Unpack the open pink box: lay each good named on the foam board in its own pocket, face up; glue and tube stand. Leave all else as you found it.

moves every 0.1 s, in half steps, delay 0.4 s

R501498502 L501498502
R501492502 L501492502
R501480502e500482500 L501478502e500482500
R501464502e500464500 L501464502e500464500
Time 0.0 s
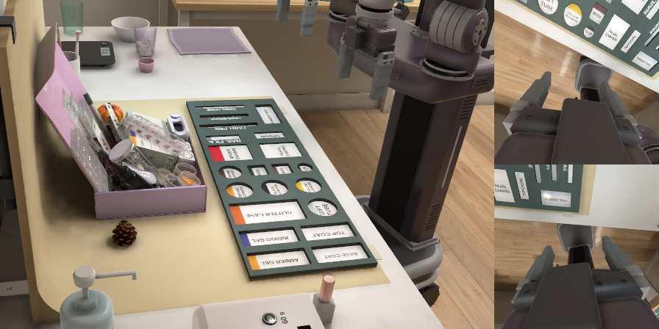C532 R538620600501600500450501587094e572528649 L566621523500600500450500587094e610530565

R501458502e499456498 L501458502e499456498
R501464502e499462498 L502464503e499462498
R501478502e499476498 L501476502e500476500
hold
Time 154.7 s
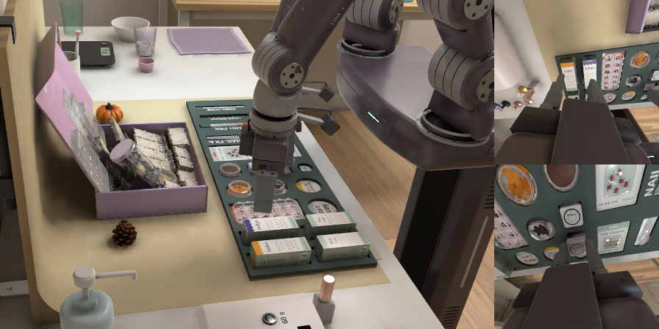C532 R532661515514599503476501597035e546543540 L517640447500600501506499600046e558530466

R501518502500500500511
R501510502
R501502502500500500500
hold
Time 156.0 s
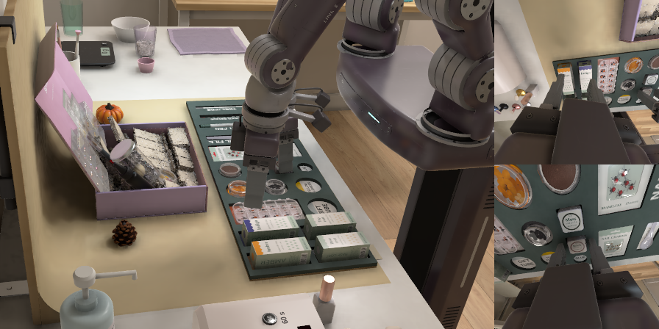C532 R532664516516599504475500597046e543545538 L511639450497600501505499600046e556531468

R431470599498482508500 L382482572508490519500
R432470596499482510500 L385482570507492517500
R430470597498482511500 L393484567504494514500
R430470597499484510500 L415500552502496511500
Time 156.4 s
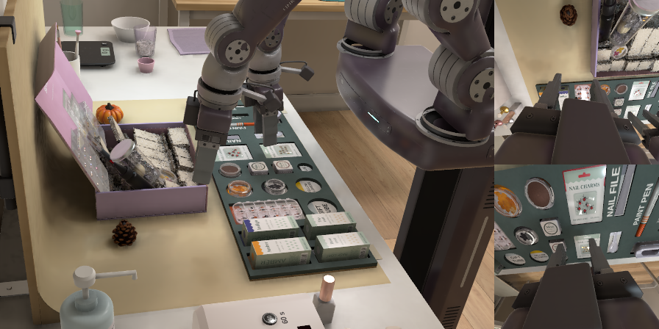C532 R521655529513599502469502595046e542539550 L488636463484599503497496600057e548535474

R432470596501486509500 L441516535502496506500
R435470594502488506500 L471514517
R439472589502490506500 L490504507502500503500
R451476574501492504500
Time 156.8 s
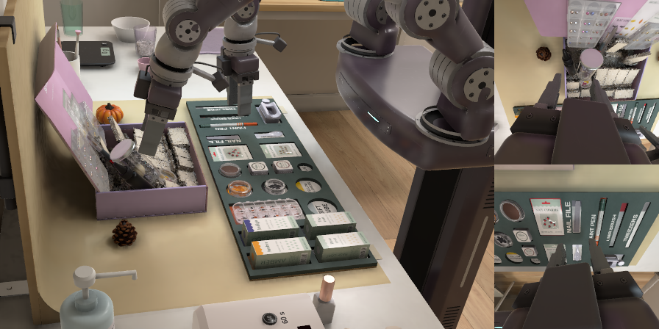C532 R508650546508600501458503591046e540535563 L467633475474596506492492599057e539543480

R464482553
R480490528
hold
R501498502
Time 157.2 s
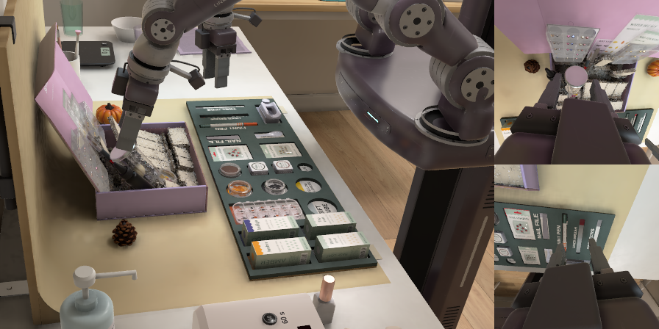C532 R492643567502600499449502586046e537534573 L456635482471596506490491599057e534549482

R503498501501500502500
hold
hold
hold
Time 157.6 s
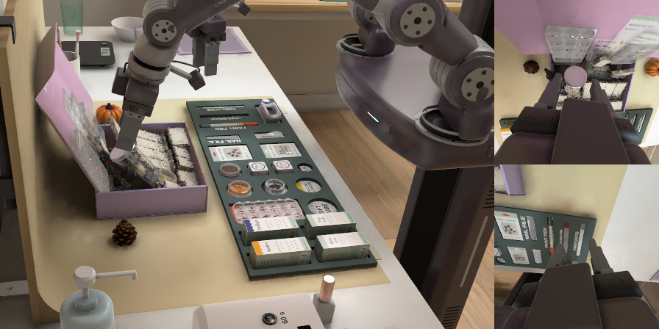C532 R487641575501600499447501585046e535534576 L456635482471595507491490599057e534549482

hold
R501498497 L503498498
hold
R502498496 L502498496
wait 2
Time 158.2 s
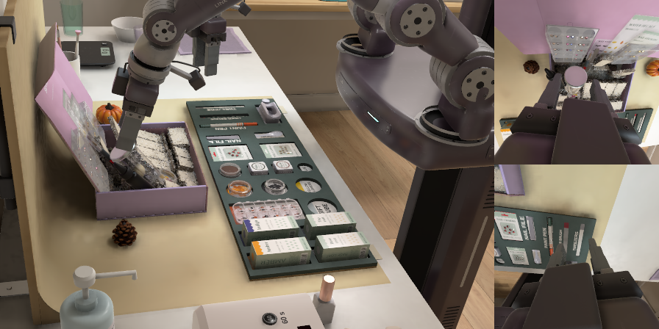C532 R487641575501600500447501585046e535534576 L456635482471595507491490599057e534549482

L503498501
L499510503498500501500
L496532505498500504500
L493544504
L491544504
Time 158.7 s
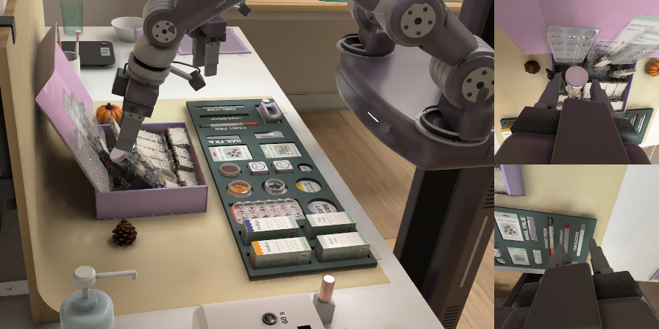C532 R487641574501600500447501585046e535534576 L456635481471595507491490599057e534549482

L491530501501500502500
L497514499
L502500499
R503498501
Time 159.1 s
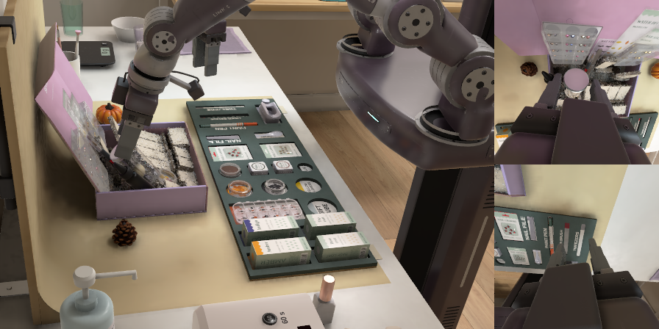C532 R487641574501600500447501585046e535534576 L455641482469595506491491599057e532552482

L503498501500500500497
hold
L502498499500500500497
hold
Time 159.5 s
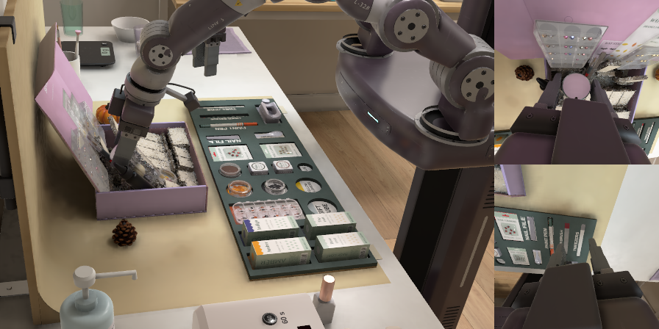C532 R487641574501600500447501585046e535534576 L453645482469595506491490599057e531555482

L502498499500500500497
hold
hold
L503498501501500502497
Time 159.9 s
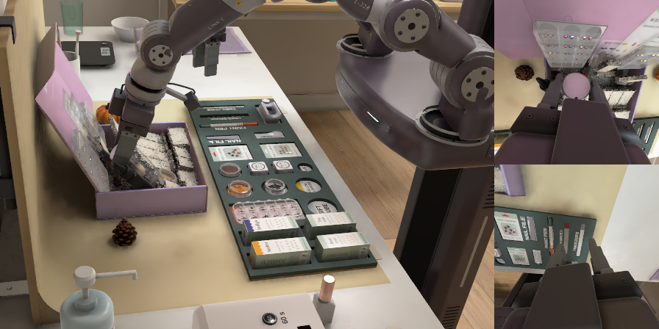C532 R487641574501600500447501585046e535534576 L453645482469595506491491599051e531555482

hold
L502498499500500500500
hold
hold
L502476499
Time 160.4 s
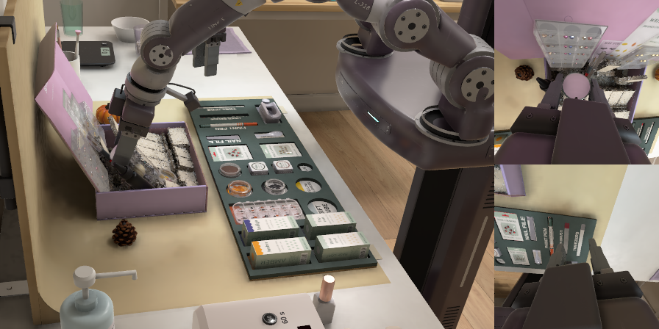C532 R487641574501600500447501585046e535534576 L453645482468595506491490599051e531555482

L504456499497504502500
L521448498489522509500
L542454498480540516500
L555454497470556523500
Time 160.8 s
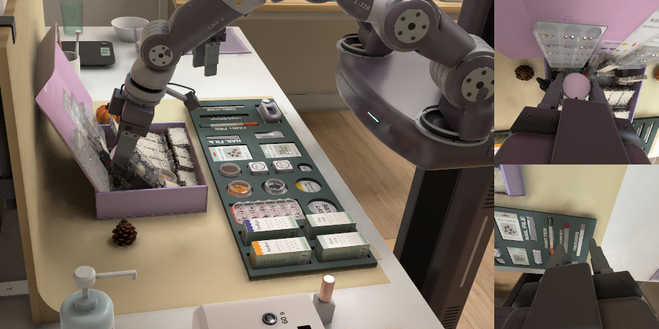C532 R487641574501600500447501585046e535534576 L453645482469595506491490599051e531555482

L560452496462564526500
L564450495456568527500
L567448496452570530500
L572450495451570531500
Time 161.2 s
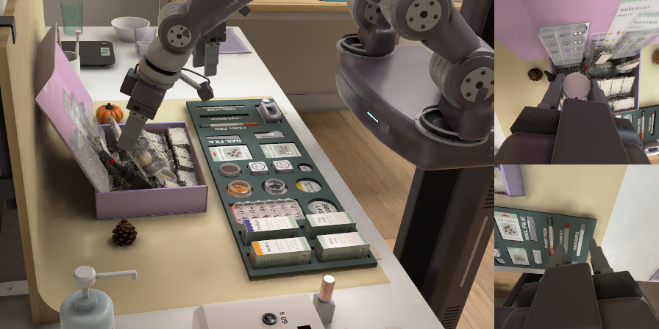C532 R487641574501600500447501585046e535534576 L458635482462592503511501599051e537546483

L575452498448568530500
L578458498441566535500
L580464494441560537500
L583472495461546531500
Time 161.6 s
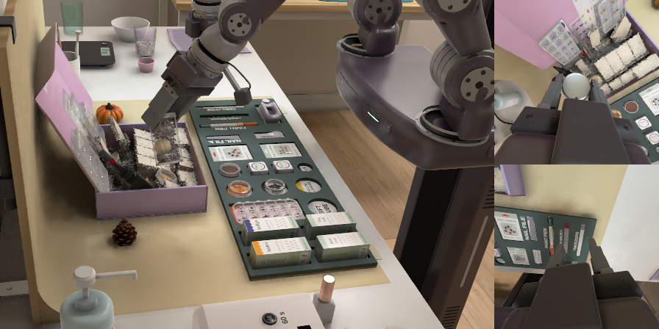C532 R487641574501600500447501585046e535534576 L472625481443582498552538576051e552531484

L587482500486534519500
L589498503507524507500e551492483
L591510506519518497500
L591520506524512486500
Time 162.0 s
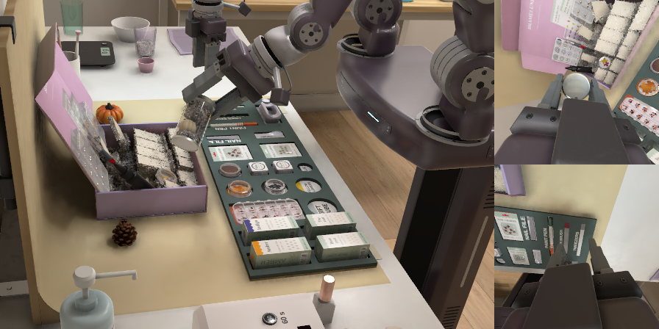C532 R487641574501600500447501585046e535534576 L489617481423564498562575525051e569522484

L590528505529508478500
L590540505534506468500
L590546505538506463500
L589548503540504456500
